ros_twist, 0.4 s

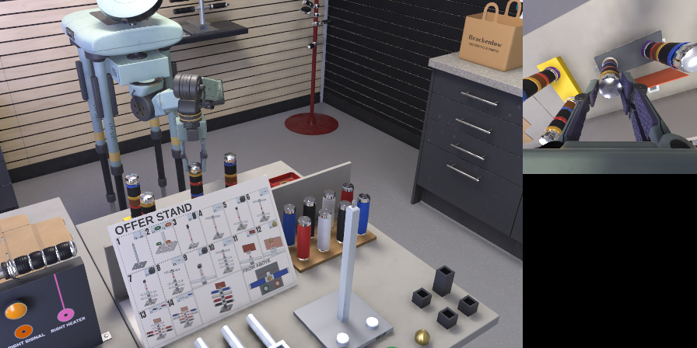R 813 -79 191, 0 0 -100, 36 93 0, 36. Base. Camera 2045 -603 918, -74 45 -50, 53 85 -1

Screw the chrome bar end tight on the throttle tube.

twist: {linear: {x: -0.001, y: 0.000, z: -0.001}, angular: {x: 0.01, y: 0.01, z: 2.21}}
gripper: {position: 0.048}
cmd_vel: {linear: {x: 0.000, y: 0.000}, angular: {z: 0.000}}
